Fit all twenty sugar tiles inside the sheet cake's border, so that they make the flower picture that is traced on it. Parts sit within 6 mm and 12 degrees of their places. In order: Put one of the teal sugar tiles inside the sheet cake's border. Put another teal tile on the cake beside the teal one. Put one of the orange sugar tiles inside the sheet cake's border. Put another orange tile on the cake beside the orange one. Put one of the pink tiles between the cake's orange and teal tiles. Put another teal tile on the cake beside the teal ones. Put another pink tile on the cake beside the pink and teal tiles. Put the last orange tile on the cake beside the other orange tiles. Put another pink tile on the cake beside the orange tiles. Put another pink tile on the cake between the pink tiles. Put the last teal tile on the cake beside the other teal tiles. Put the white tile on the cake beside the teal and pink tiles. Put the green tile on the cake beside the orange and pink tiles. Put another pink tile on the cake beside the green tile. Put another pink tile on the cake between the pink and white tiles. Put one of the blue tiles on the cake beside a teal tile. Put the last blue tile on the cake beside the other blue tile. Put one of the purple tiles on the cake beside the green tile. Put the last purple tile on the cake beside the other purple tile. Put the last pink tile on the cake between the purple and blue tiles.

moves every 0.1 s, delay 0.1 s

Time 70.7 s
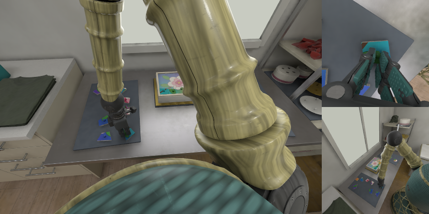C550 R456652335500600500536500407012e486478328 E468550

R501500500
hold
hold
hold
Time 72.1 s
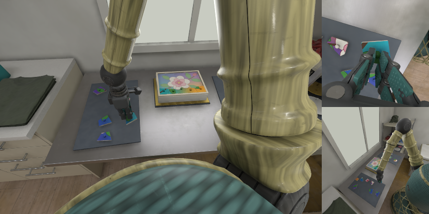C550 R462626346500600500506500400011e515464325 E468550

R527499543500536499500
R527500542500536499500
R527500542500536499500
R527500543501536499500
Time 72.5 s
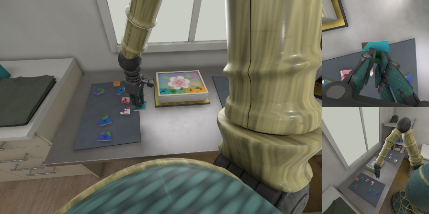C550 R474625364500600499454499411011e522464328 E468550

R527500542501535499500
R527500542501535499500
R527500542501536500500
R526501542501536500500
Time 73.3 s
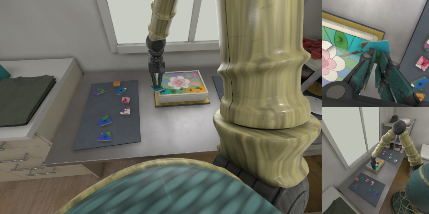C550 R497625400499600499400499497011e521469335 E468550

R523505536501531500500
R519509530501526500500
R512517518501516499500
R504521507501506499500
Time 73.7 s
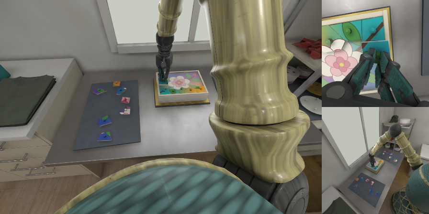C550 R506628415499600499408500538011e518474342 E468550

R500514501
R500505499
R500499499500500500500
hold
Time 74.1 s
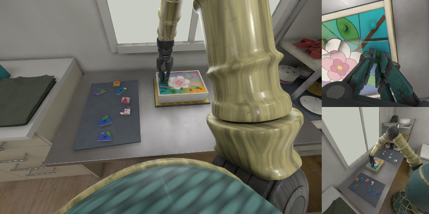C550 R507633416500600500409500541011e516478346 E468550

hold
hold
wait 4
R499500499
R499502499
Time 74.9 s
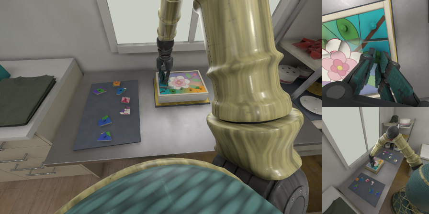C550 R507633416500600500409500541011e516478346 E468550

R499505499500499500500
R500507499
R499505498
R498503498
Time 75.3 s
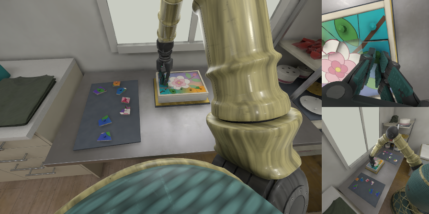C550 R507635415500600500408500540011e516479347 E468550

R498502498
R499503499
hold
R499501500
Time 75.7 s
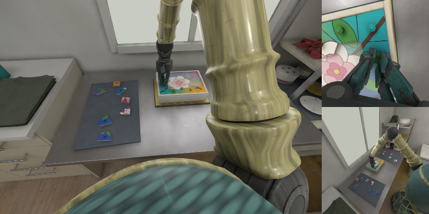C550 R506636415500600500408500540012e515480347 E468550

hold
R498501499
R498501499500500500510
hold
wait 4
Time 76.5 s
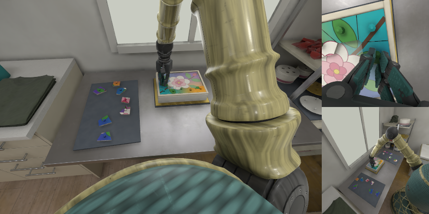C550 R506636415500600500408500540011e515480347 E468550

hold
R501500500
R501497500
R501487500
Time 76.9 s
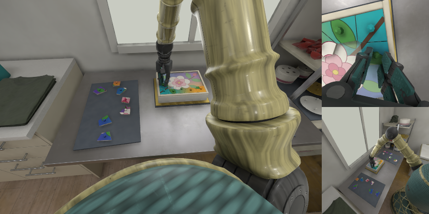C550 R506637415500600500408500540022e515480348 E468550

R502477499
R514472497500498500500
R529474494500495500513
R546485492500492500500
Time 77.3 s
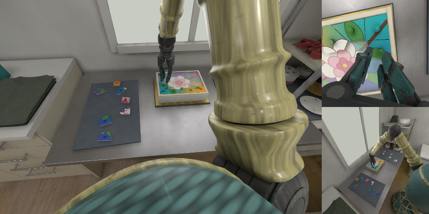C550 R508629414500600500408500539022e518475343 E468550

R556495490500489500526e550489497
R560500488500488500500
R561500488500489500515
R561499488500489499500
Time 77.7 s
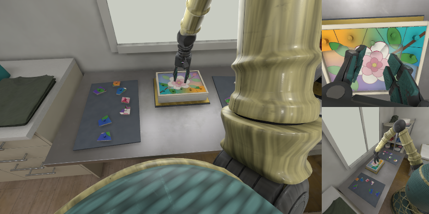C550 R533625409499600500403499523052e538470340 E468550

R562499488500489499507
R562500488499489499500
R563500488499488499500
R562499488500488499500
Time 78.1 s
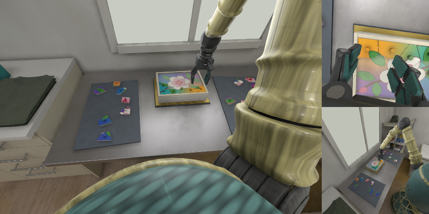C550 R560625404499600500400499506067e559468337 E468550

R562499487500489499500
R561499487500489499500
R561499488500489499500e538503486
R562499489500489499500e521502491
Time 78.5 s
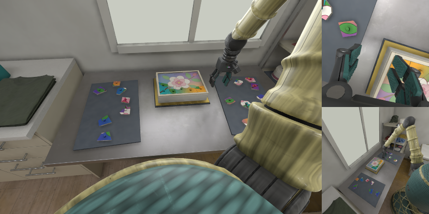C550 R583625399499600500400499491067e581469331 E468550

R562499489500489499500e507501497
R561499489500488498500e502501501
R560500488500488498500e501503504
R554506490500490499500e501508511
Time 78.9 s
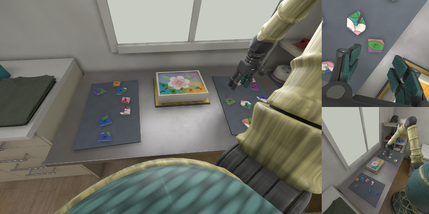C550 R612625394499600500404499472067e589470328 E468550

R543514492500493499500e501512517
R528522496500495499500e501515521
R515526497
R506522499500499499500
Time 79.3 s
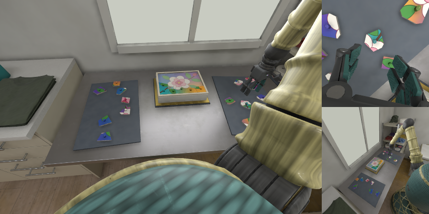C550 R628633391499600500407499462067e591475333 E468550

R502516499
R500508500
hold
hold
